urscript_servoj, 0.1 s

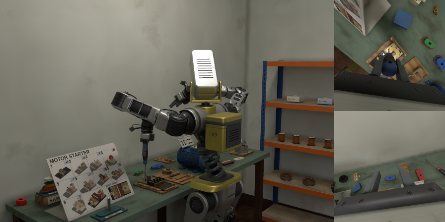R joints 134 73 -111 125 -109 69 56, 484 -291 424, 78 0 -62, 0 -100 0, 50. L joints 110 18 -118 104 -81 69 115, 413 56 194, 8 7 -99, 57 -82 -1, 32. Torso joints 471. Base. Camera -972 1449 717, 65 -75 -14, -75 -66 0
servoj([2.3397, 1.2675, -1.9352, 2.1732, -1.8975, 1.1967, 0.9789]) # right
rq_move(138) # right
servoj([1.9223, 0.3144, -2.0521, 1.8189, -1.4077, 1.1981, 2.0089]) # left
rq_move(181) # left
set_torso([0.471])
set_base([0.000, 0.000, 0.0000])

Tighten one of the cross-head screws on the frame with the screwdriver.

servoj([2.3383, 1.2675, -1.9366, 2.1748, -1.9003, 1.1952, 0.9810]) # right
servoj([1.9301, 0.2866, -2.0822, 1.7916, -1.3692, 1.1920, 2.2922]) # left
rq_move(202) # left
set_torso([0.472])
set_base([0.000, 0.000, -0.0002])
